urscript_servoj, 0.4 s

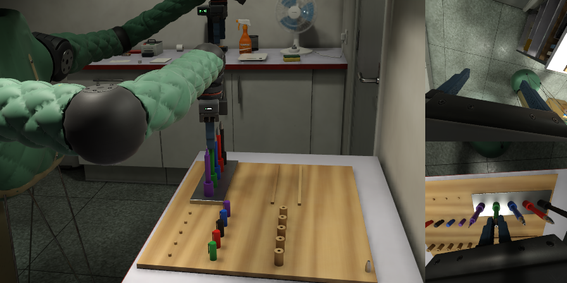R joints 93 30 -90 118 -87 90 -102, 619 23 145, 0 0 -100, -17 99 0, 10. L joints -13 85 40 108 94 -117 17, 537 692 319, 0 0 -100, 0 -100 0, 110. Torso joints 601. Base. Camera 842 -1095 555, -18 92 -34, 98 18 -4
servoj([1.6194, 0.5211, -1.5697, 2.0585, -1.5271, 1.5679, -1.7745]) # right
rq_move(231) # right
servoj([-0.2290, 1.4905, 0.7003, 1.8912, 1.6423, -2.0369, 0.3003]) # left
rq_move(0) # left
set_torso([0.601])
set_base([0.000, 0.000, 0.0000])

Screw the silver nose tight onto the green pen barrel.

servoj([1.6301, 0.5210, -1.5812, 2.0588, -1.5226, 1.5584, -0.8767]) # right
rq_move(255) # right
set_base([0.000, 0.000, 0.0002])
